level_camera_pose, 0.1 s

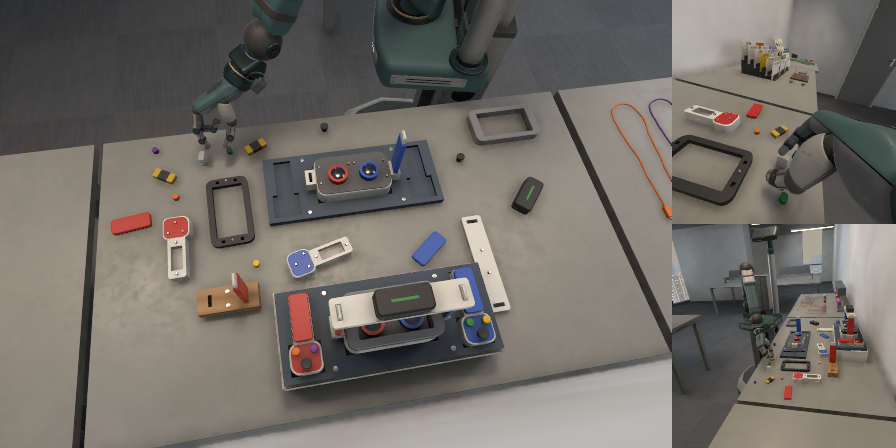R -238 756 508, -1 85 -52, -100 -5 -7, 14, tips 15 26 124, 15 67 125, 7 43 74. Base. Camera 826, 3 92 39, 100 -3 0
R441689377499585448400495493014t500500500i500500500m500500500 B500500500

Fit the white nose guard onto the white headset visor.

R433693379496582443400497502014
